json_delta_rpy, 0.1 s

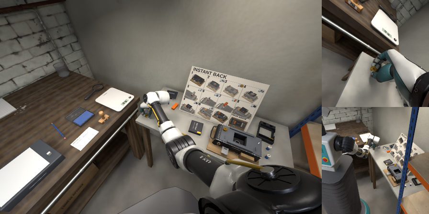R 622 -205 866, 0 0 -100, 86 50 0, 12, tips 16 34 124, 24 62 125, 7 61 125, -10 40 59, -21 40 54. Base. Head -26 46. Camera 67 -39 1537, 63 -30 -72, -44 -90 0

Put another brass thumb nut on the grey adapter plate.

{"arm": {"position": {"x": 0.2, "y": 0.0, "z": 8.0}, "rotation": {"roll": -0.2, "pitch": -0.4, "yaw": 0.6}, "grip": 0.00}}
